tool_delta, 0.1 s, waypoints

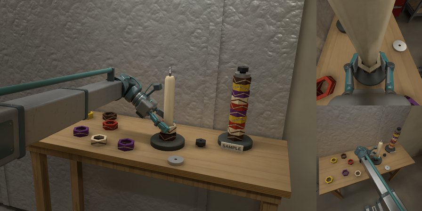R 50 432 1082, 76 57 -31, -38 0 -92, 55. Camera 506, 1 31 95, 100 -3 0

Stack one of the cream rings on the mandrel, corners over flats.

R495500504500500500491
